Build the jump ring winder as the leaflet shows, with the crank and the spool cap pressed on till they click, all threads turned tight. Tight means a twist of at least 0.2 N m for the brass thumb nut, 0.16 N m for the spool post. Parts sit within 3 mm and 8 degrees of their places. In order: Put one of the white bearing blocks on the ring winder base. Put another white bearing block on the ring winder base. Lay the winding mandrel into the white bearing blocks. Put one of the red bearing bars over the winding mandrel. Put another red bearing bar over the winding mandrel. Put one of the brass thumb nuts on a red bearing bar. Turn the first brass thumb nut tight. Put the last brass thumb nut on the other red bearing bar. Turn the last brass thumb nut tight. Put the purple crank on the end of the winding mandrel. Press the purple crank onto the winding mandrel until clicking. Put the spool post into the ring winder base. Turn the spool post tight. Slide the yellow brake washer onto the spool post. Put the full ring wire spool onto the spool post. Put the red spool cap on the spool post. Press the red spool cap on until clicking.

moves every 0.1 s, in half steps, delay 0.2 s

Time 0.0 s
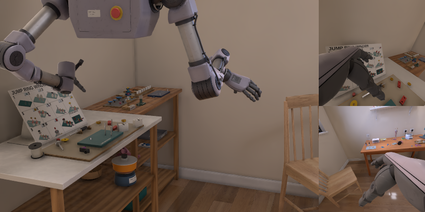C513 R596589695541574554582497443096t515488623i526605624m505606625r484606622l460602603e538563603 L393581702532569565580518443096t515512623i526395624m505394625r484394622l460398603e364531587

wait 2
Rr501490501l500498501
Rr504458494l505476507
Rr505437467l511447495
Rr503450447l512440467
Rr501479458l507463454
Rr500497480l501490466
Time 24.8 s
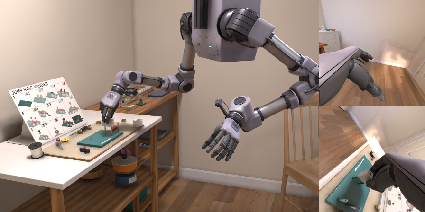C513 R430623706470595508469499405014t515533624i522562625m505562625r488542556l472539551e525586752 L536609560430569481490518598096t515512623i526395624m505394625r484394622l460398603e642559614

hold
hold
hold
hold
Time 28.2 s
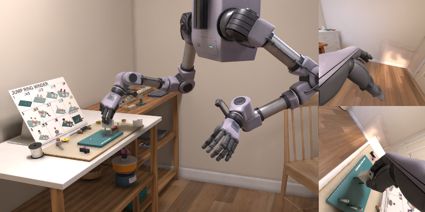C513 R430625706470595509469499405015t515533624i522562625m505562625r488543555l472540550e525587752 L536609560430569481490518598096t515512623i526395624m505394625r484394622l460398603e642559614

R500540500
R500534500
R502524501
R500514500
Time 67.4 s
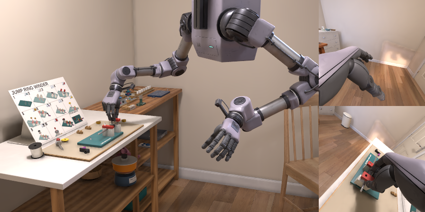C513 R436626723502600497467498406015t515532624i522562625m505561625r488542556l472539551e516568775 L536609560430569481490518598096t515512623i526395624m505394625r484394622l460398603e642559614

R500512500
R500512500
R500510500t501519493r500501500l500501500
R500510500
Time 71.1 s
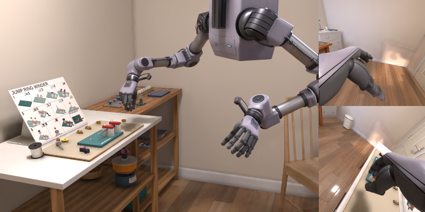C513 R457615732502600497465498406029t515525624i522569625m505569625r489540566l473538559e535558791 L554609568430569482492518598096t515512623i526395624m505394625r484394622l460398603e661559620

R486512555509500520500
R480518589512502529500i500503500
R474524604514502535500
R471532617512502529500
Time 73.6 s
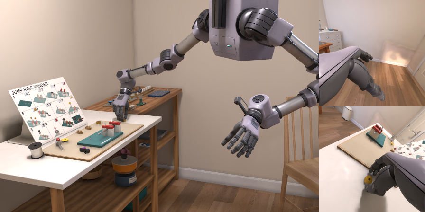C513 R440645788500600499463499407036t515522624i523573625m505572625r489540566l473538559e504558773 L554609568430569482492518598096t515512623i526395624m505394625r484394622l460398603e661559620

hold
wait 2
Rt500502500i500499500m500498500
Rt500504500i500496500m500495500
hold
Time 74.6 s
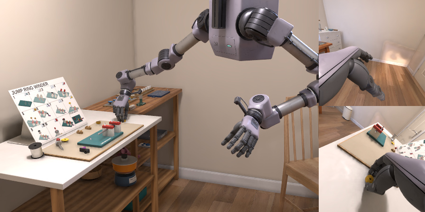C513 R440645788500600499463499407027t515526624i522568625m505567625r489540566l473538559e503558772 L554609568430569482492518598096t515512623i526395624m505394625r484394622l460398603e661559620

Rt500503500i500496500m500495500
Rt500499500i500496500m500499500
Ri500498500
Rt500508498i500498499m500496498r500500499l500500499
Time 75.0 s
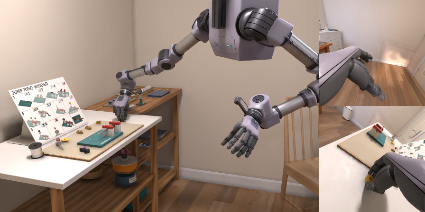C513 R440645788500600499463499407020t515527624i522564625m505561626r489540566l473538559e503558772 L554609568430569482492518598096t515512623i526395624m505394625r484394622l460398603e661559620

Rt501516496i500495498m500492497r500500497l500500497
R499496502t501512498i500497499m500495498
R499476502502498501500t501512497i500495498m500494497r500500497l500500498
R501454503502496504500t501513497i500494498m500493497r500500497l500500498
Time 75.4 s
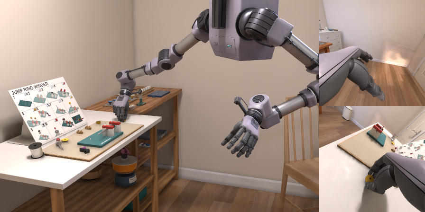C513 R440645788500600499463499407018t515529624i522563625m505560625r489540564l473538557e503558772 L554609568430569482492518598096t515512623i526395624m505394625r484394622l460398603e661559620

R504434498504492509500t501514496i499492498m500492497l500500498
R502414489504488517500t502516495i499492498m500491497r500500497l500500498
R499408464506484520500t502519494i499491497m500490496l500501498
R496422431508482521500i499490497r500501497l500501498
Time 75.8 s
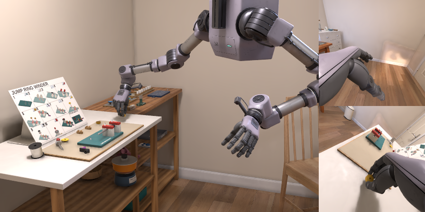C513 R440635788495600502467500406017t515529624i522563625m505560625r489540561l473538555e514559781 L554608568430569482492517598096t515512623i526395624m505394625r484394622l460398603e661559620

R492442400507480523500l500501498
R490462385508480524500r500501498l500501498
R488476381508480517500
R486486380506478509500
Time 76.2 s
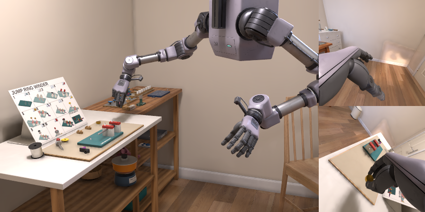C513 R438620773479598506480502402017t515529624i522563625m505560625r488541558l473539552e527548795 L554609568430569482492517598096t515512623i526395624m505394625r484394622l460398603e661559620

R480492381503476495500r500501499l500501499
R478500382499472476500
R474506387495470464500
R476510388491470461500
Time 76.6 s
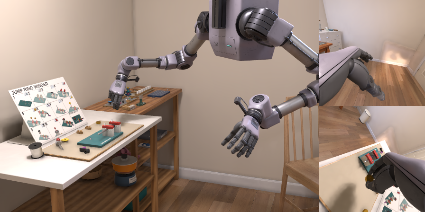C513 R436618748476597506496505400017t515529624i522563625m505560625r488542556l472540551e526561786 L554609568430569482492518598096t515512623i526395624m505394625r484394622l460398603e661559620

R484516405493476470500
R492520434498488485500
R496520462
hold
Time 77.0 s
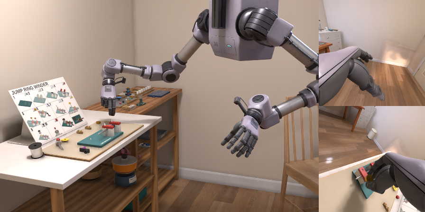C513 R432620727498600499515499401017t515529624i522563625m505560625r488542556l472540551e507573756 L554608568430569482492518598096t515512623i526395624m505394625r484394622l460398603e661559620

R498502499500500500500
hold
R500500500
R500502500
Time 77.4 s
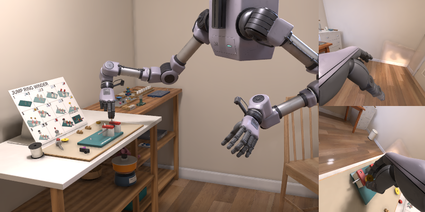C513 R432622724499600500515500401017t515529624i522563625m505560625r488542556l472540551e505574750 L554609568430569482492518598096t515512623i526395624m505394625r484394622l460398603e661559620

R499506502498500499500
R497510501498500496500
R497512501
R500512500
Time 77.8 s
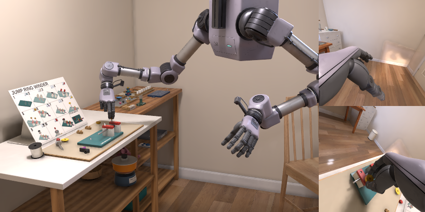C513 R432623724500600499516499401017t515529624i522563625m505560625r488542556l472540551e505574750 L554609568430569482492517598096t515512623i526395624m505394625r484394622l460398603e661559620

R502512501
hold
R499504502
hold
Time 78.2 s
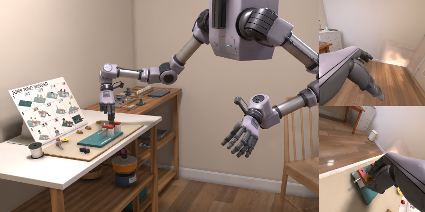C513 R432625724501600498515498401017t515530624i522563625m505560625r488542556l472540551e504574749 L554609568430569482492518598096t515512623i526395624m505394625r484394622l460398603e661559620

hold
R500500500
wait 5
R499500502500516500500t501522492i499488496m500489495r500501500
R499500502500536500500t501524492
R499502502500566500500i499487496
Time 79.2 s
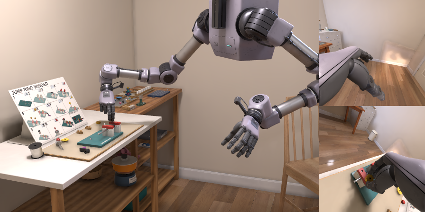C513 R432625724501600499515498401017t515530624i522563625m505560625r488542556l472540551e504574749 L554609568430569482492518598096t515512623i526395624m505394625r484394622l460398603e661559620

R499502502499592502500
R501500503499608502500t503523492
R499502502499612502500
R499502502499612502500
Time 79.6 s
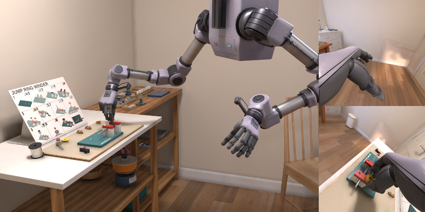C513 R432625724500600498464499407016t514530624i522563625m505560625r488543556l472540551e515578757 L554609568430569482492517598096t515512623i526395624m505394625r484394622l460398603e661559620

R500500500501610503500
R500502500502612501500
R499502502500610500500
R499500502502610501500
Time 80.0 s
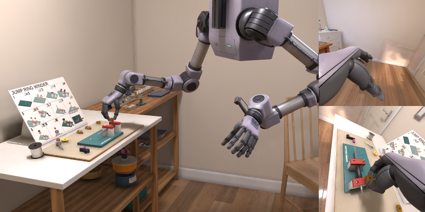C513 R432625724499600498409498460016t515530624i522563625m505559625r488543556l472540551e531586754 L554609568430569482492518598096t515512623i526395624m505394625r484394622l460398603e661559620

R500500500502612501500
R498502499503610499500
R497502501503612499500
R498500499503612499500
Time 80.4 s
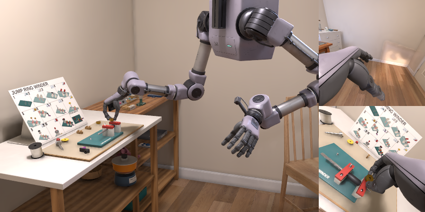C513 R432626724498600498406499535016t515530624i522562625m505559625r488543556l472540551e536592733 L554608568430569482492518598096t515512623i526395624m505394625r484394622l460398603e661559620

R500500500501612498500
R500502500501610498500t504525491i499489496
R498502499501612498500
R498500499501612498500
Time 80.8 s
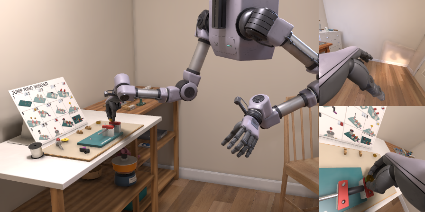C513 R432626724498600500459499591016t514529624i522561625m505559625r488543556l472540551e526590716 L554609568430569482492518598096t515512623i526395624m505394625r484394622l460398603e661559620

R498500499501606498500
R500500500501568498500
R499500502501528498500
hold
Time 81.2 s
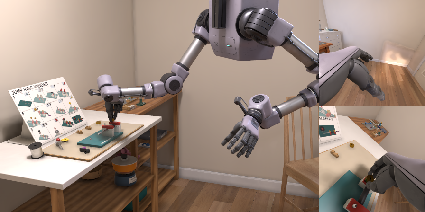C513 R432626724499600501531499595016t513529624i522562625m505560625r488543556l472540551e508580709 L554609568430569482492518598096t515512623i526395624m505394625r484394622l460398603e661559620

hold
R499500502500500500500t506525491
hold
hold
